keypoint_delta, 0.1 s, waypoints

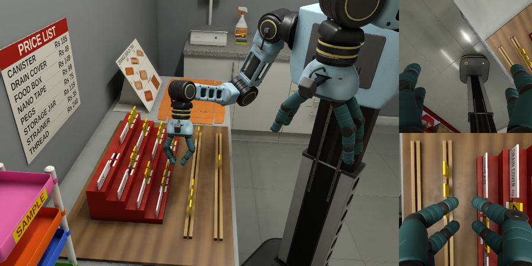R -45 612 849, -3 92 -39, -100 -1 6, 16, tips 19 -16 131, 19 16 131, -19 17 131, -19 -16 131. L 210 282 473, 0 100 0, -73 0 68, 112, tips 19 66 131, 19 -66 131, -19 -66 131, -19 66 131. Base. Camera 774, 2 51 86, 100 -4 0

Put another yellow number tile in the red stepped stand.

R548562490507500499498501498t500500500i500500500m500501501r500500500 L500500500499500500499500500 B500500500
